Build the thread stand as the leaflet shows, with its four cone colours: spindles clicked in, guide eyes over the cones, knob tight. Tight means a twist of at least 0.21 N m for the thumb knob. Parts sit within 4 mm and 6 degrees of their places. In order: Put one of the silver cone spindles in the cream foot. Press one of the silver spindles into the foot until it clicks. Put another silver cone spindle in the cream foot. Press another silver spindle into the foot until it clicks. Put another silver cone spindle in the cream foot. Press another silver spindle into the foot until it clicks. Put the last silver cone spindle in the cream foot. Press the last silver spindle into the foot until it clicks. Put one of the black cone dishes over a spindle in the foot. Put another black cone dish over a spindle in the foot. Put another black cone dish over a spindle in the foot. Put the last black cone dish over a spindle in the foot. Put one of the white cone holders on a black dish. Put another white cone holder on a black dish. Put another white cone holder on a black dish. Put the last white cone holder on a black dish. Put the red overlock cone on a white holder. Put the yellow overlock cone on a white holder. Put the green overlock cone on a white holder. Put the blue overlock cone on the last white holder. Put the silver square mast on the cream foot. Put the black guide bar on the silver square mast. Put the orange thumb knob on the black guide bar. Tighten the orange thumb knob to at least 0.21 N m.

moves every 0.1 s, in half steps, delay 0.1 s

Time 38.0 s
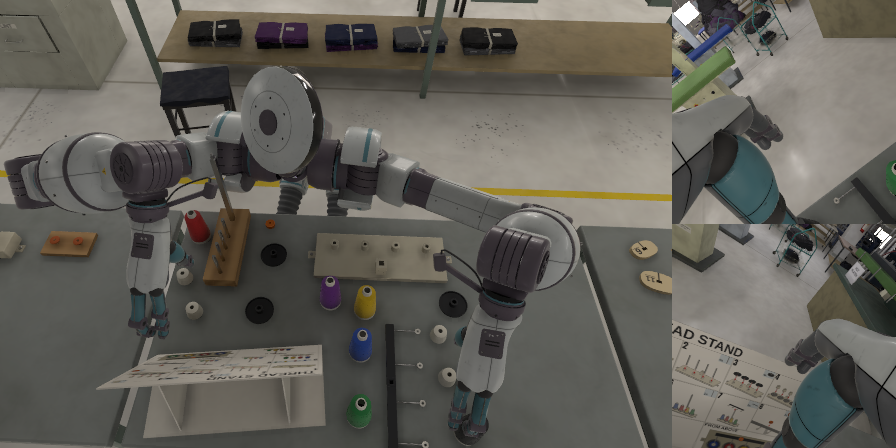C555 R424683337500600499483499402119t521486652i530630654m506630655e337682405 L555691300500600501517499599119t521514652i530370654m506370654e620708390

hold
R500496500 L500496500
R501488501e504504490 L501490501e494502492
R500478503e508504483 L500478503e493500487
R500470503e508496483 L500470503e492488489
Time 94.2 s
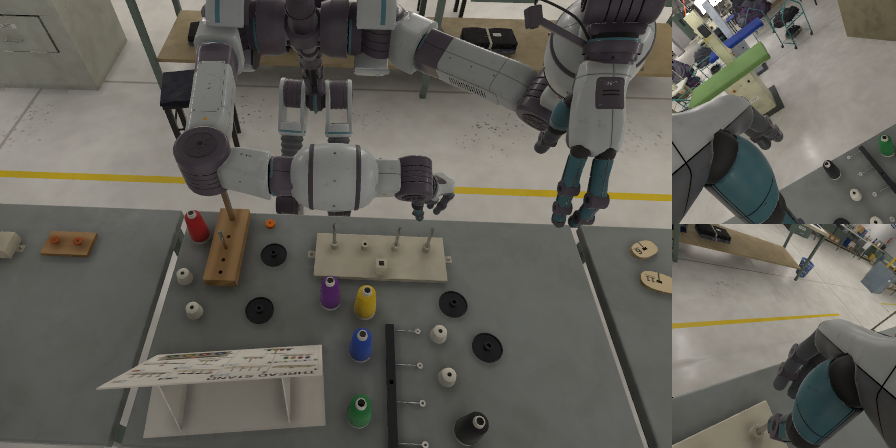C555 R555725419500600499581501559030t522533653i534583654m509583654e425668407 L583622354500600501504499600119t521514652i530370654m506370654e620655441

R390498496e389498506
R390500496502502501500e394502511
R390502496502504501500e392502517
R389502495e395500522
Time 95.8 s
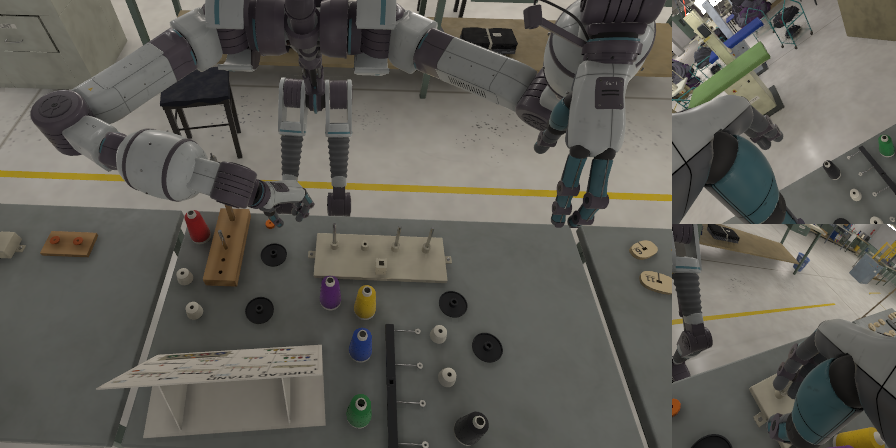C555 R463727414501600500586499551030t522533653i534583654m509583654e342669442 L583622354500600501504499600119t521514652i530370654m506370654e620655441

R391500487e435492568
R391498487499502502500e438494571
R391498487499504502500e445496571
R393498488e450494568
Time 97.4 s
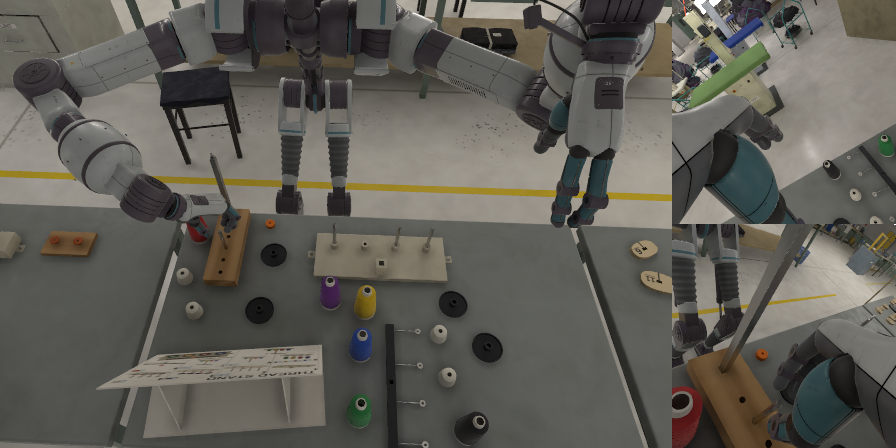C555 R419742413500600500588500547030t522533653i534583654m509583654e320672472 L583622355500600501504499600119t521514652i530370654m506370654e620655441

R501526498499500502500
hold
hold
R500500500
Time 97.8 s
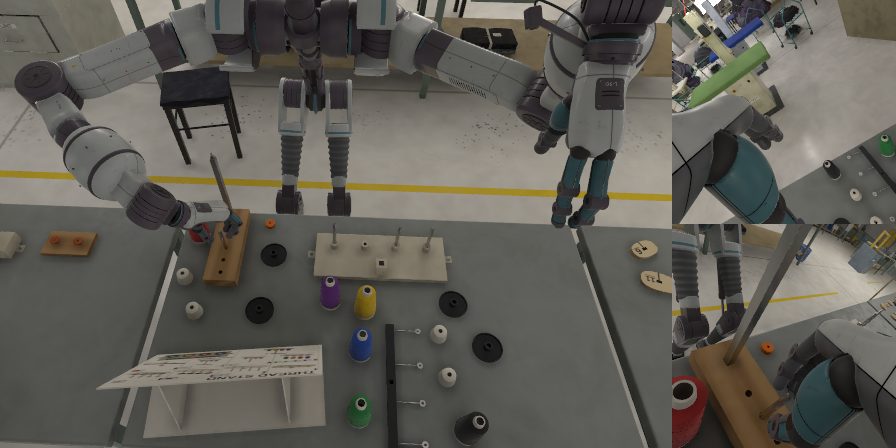C555 R419745413499600500588501547030t522533653i534583654m509583654e321673472 L583622354500600501504499600119t521514652i530370654m506370654e620655441

R500500500
Rt500503500i500499500m500499500
Rt500506500i500496500m500496500
hold
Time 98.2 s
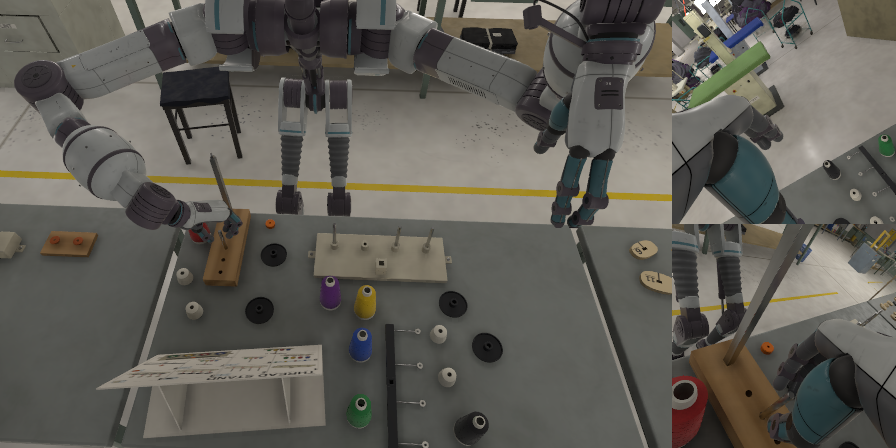C555 R419745413499600500588501547026t522535653i534581654m509582654e320673472 L583622354500600501504499600119t521514652i530370654m506370654e620655441

Rt500505500i500496500m500496500
Rt500505500i500496500m500496500
Rt499505500i500496500m500496500
Rt499505500i500495500m500495500
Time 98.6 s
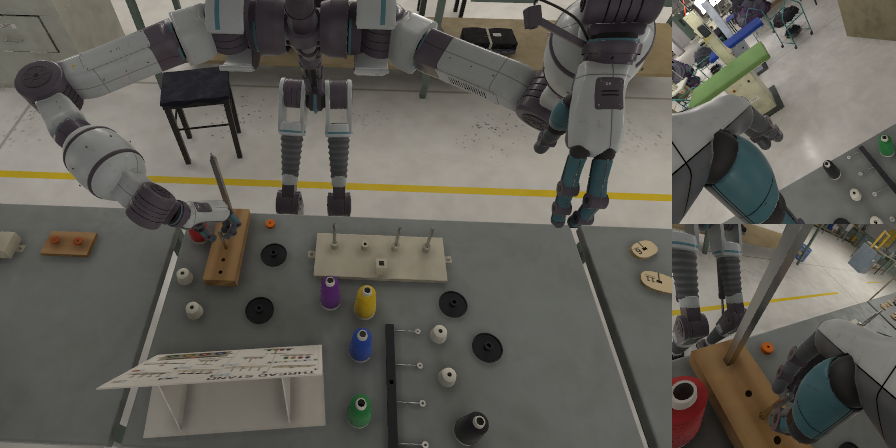C555 R419745413499600500588501547014t522542653i534576654m509576654e320673472 L583622354500600501504499600119t521514652i530370654m506370654e620655441

Rt500505500i500495500m500495500
Rt500505500i500495500m500495500
Rt500505500i500495500m500495500
Rt500505500i500495500m500495500
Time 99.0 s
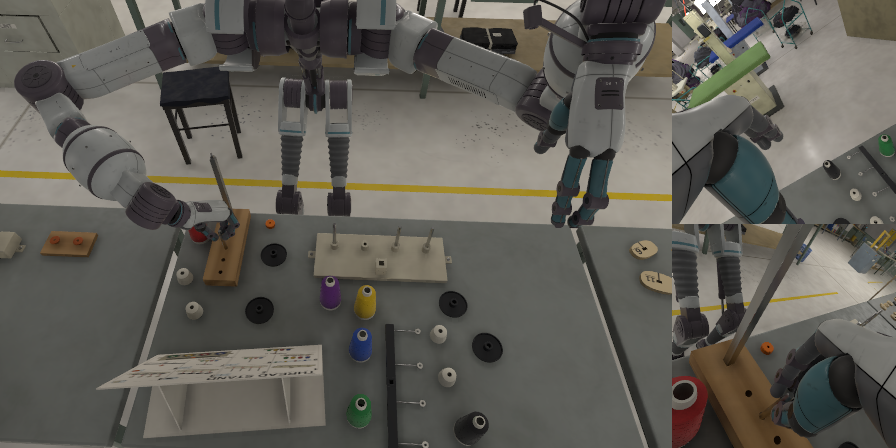C555 R419745413499600500588501547002t521548654i534570655m509570654e320673472 L583622354500600501504499600119t521514652i530370654m506370654e620655441

Rt500502500i500495500m500495500
Rt500503499i499499500m500499500
Rt500504498i499499499m499500499
hold
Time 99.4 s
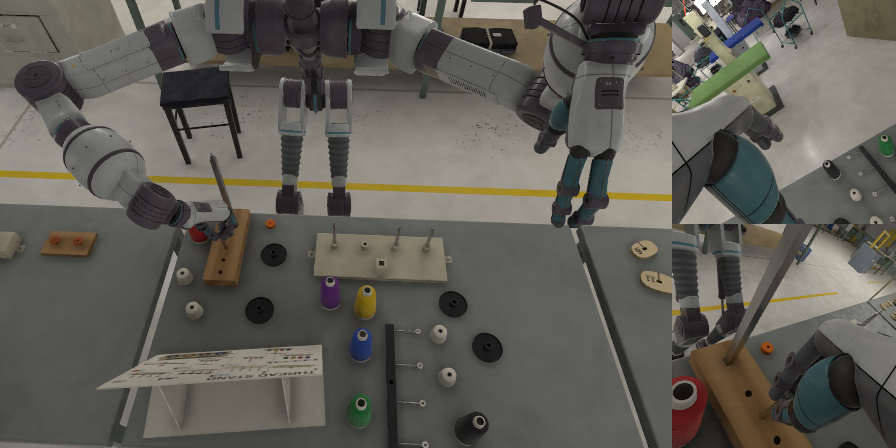C555 R419745413499600500588501547000t521549654i534568655m509569655e320673472 L583622354500600501504499600119t521514652i530370654m506370654e620655441

Rt500506499i500496499m500497499
hold
hold
hold
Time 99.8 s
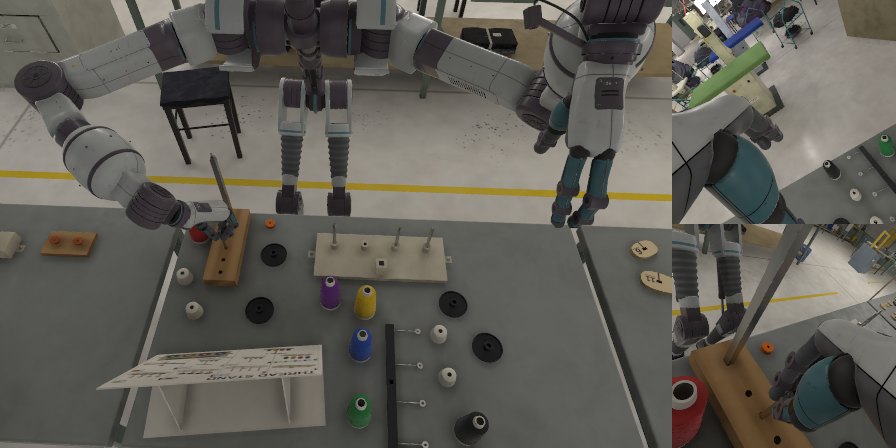C555 R419745413499600500588501547000t521550654i534567655m509568655e320673472 L583622354500600501504499600119t521514652i530370654m506370654e620655441

R500490500
R500476500
R500456500
R506442500500502500500
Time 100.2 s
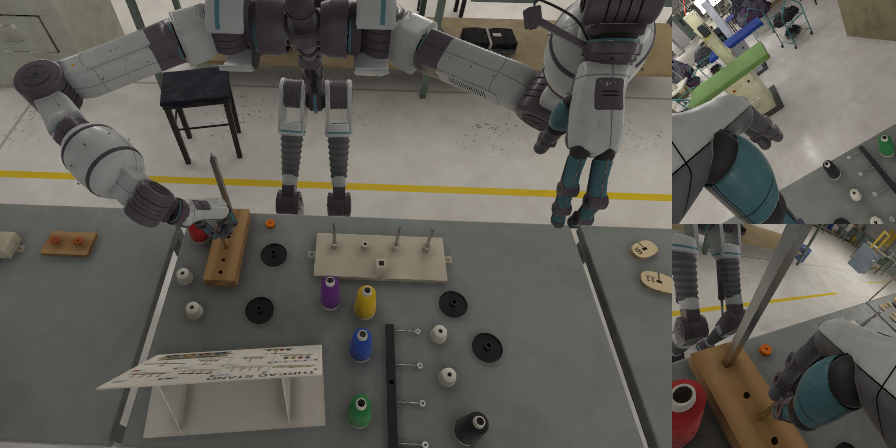C555 R419740413499600500588501547000t521550654i534567655m509568655e320672472 L583622354500600501504499600119t521514652i530370654m506370654e620655441

R537442497500506500500
R569452494500510500500e521486460
R595472491502514501500e532490443
R606490489501516498500e540498437
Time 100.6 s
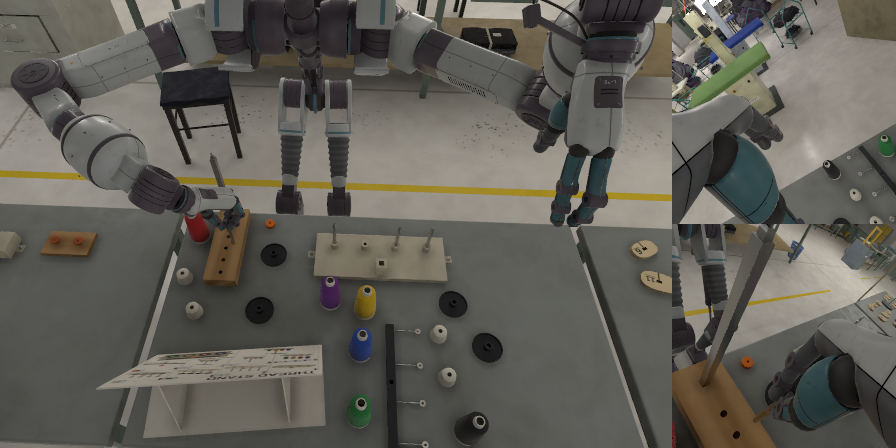C555 R431730412499600500591501541000t521550654i534567655m509568655e324669465 L583622355500600501504499600119t521514652i530370654m506370654e620655441

R609500485501516498500e546506432
R608502483499516498500e550506432
R608502481499516498500e555502431
R607502478499516498500
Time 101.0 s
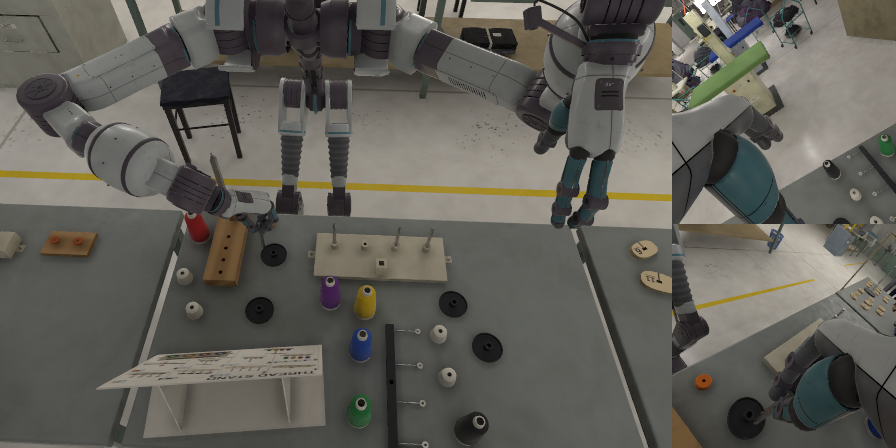C555 R454730408499600501595501531000t521550654i534567655m509568655e334669450 L583622354500600501504499600119t521514652i530370654m506370654e620655441

R607504478498516499500
R608504481498516499500e566500434
R609504485499516498500e569498438
R610506490499518498500e570500442
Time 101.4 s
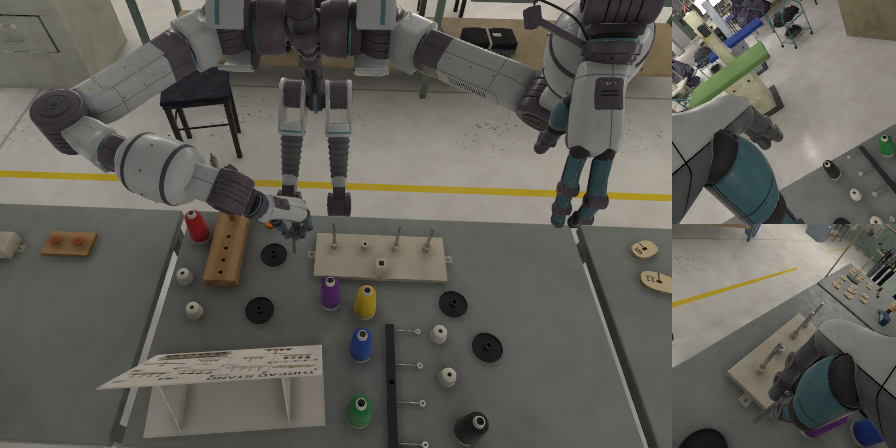C555 R476731404499600501598501519000t521550654i534567655m509568655e349669436 L583622354500600501504499600119t521514652i530370654m506370654e620655441

R609508500499518498500e571500446
R607506512499516498500e574498449
R606506524496516499500e573494453
R602508535496516499500e572494457
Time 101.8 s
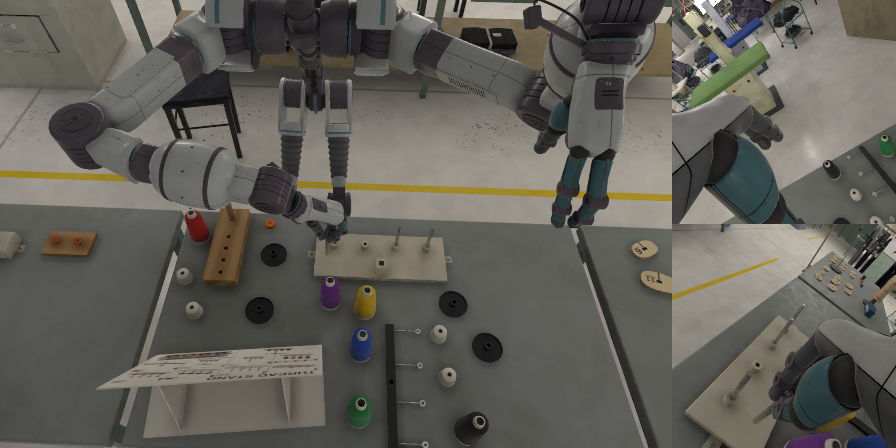C555 R499732405499600501600501507000t521550654i534567655m509568655e365668425 L583622354500600501504499600119t521514652i530370654m506370654e620655441

R597510544499516498500e572498462
R588510546499514498500e569500467
R574510539499512498500e561500473
R553510531499508498500e548506481
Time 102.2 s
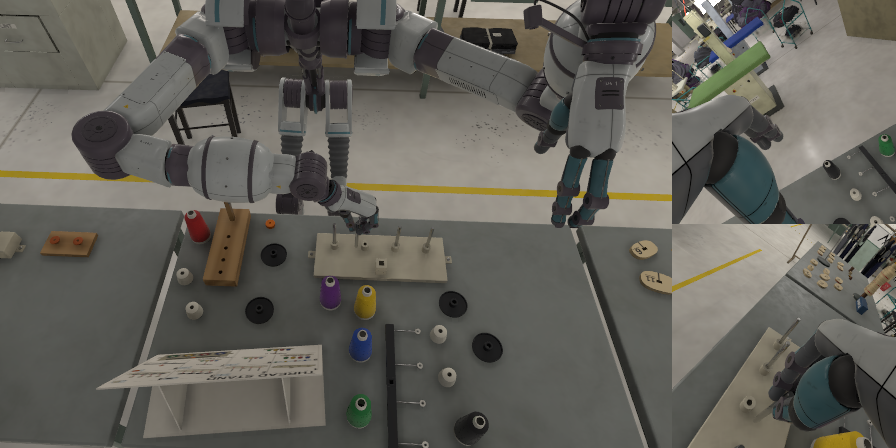C555 R517734414499600500600501497000t521550654i534567655m509568655e379667417 L583622354500600501504499600119t521514652i530370654m506370654e620655441

R528508517
R508502507
hold
hold
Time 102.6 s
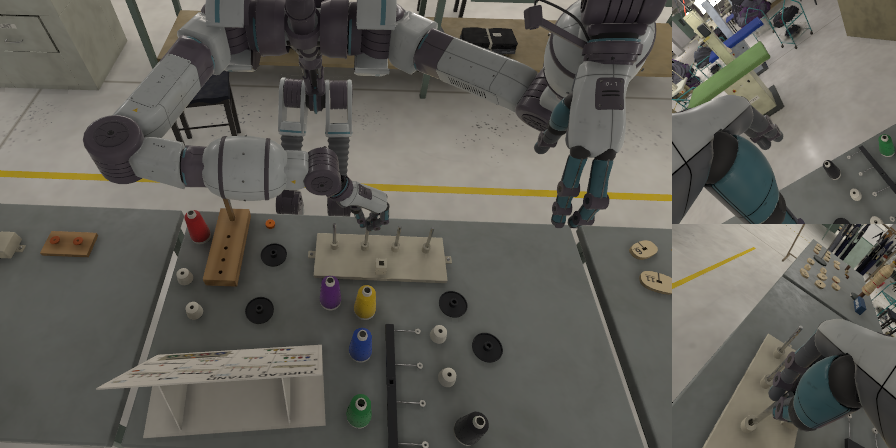C555 R521735416500600500600500496000t521550654i534567655m509568655e382668416 L583622354500600501504499600119t521514652i530370654m506370654e620655441

R496500505
R495498509
R496498507
hold
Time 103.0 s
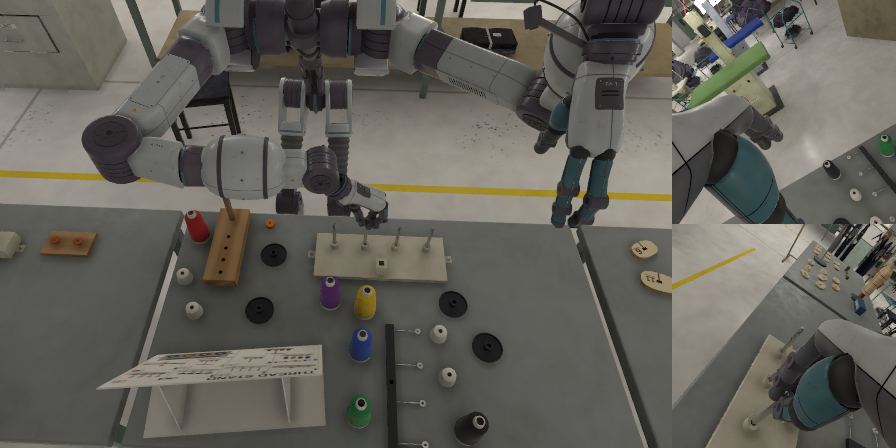C555 R520735417501600500600499496000t521550654i534567655m509568655e381669416 L583622354500600501504499600119t521514652i530370654m506370654e620655441

hold
hold
hold
R500502500
R502504499
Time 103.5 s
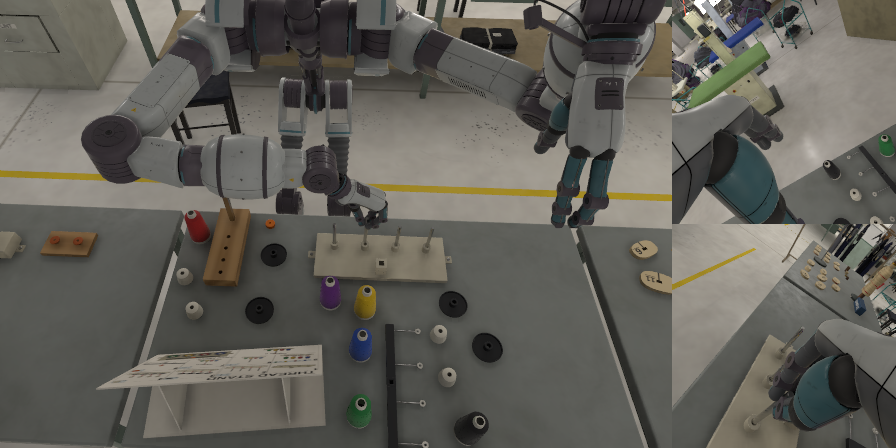C555 R520735417501600500600499496000t521550654i534567655m509568655e381669416 L583622354500600501504499600119t521514652i530370654m506370654e620655441

R503506497
R503506497
R501508498
R500510500
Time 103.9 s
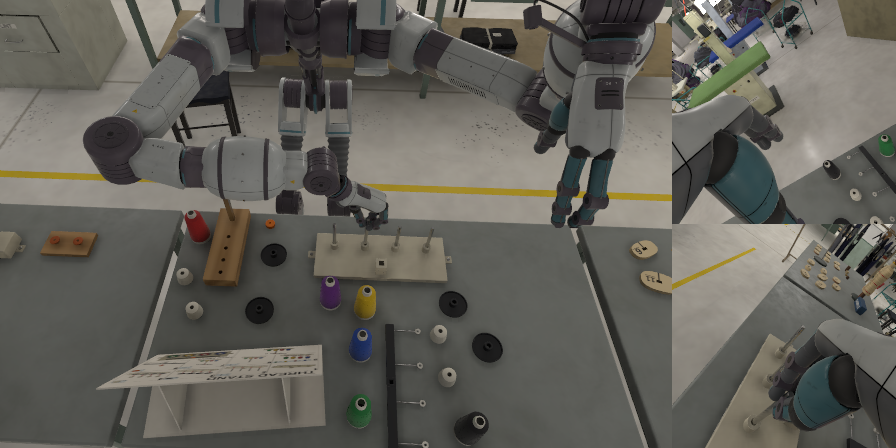C555 R521737417500600500600500496000t521550654i534567655m509568655e382670416 L583622354500600501504499600119t521514652i530370654m506370654e620655441

R500512500
R500510500
R500510500
R500512500
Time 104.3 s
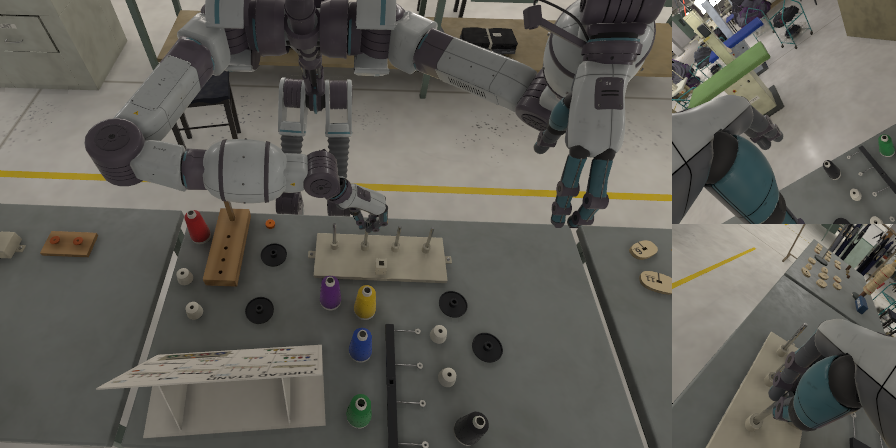C555 R520739417501600500600499496000t521550654i534567655m509568655e382671416 L583622354500600501504499600119t521514652i530370654m506370654e620655441

R500512500
R500512500
R499512502
R499512502
